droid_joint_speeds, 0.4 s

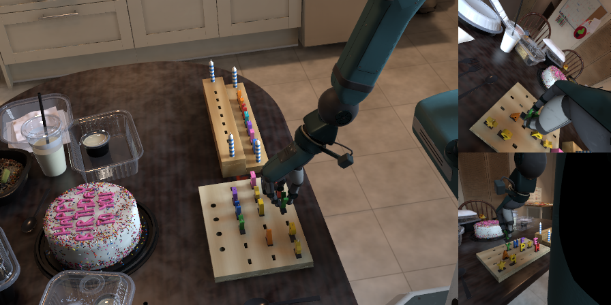R joints -89 33 125 -14 -1, 54 493 138, 1 -2 -100, 0 100 -2, 2, tips 15 34 125, 16 56 125, 6 44 72. Torso joints 664. Base. Camera -835 695 1016, 77 -9 -63, -16 -99 -6

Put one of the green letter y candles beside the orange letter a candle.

[0.00, 0.00, 0.00, 0.00, 0.00, 1.00, 0.000, 0.000, 0.000, 0.000, 0.000, 0.000, 0.000, 0.000, 0.000, 0.000, 0.052, 0.000, 0.000]
